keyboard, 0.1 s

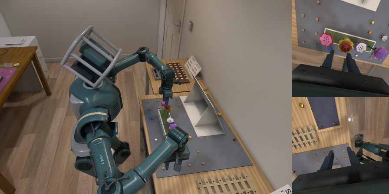R 133 780 451, 0 100 0, -99 0 -17, 42. L 136 792 895, 0 100 0, 17 0 -99, 39. Base. Camera 1000, 1 64 77, 100 -2 0

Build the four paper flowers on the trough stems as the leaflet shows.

L> a16 f13 w8 q1 z4
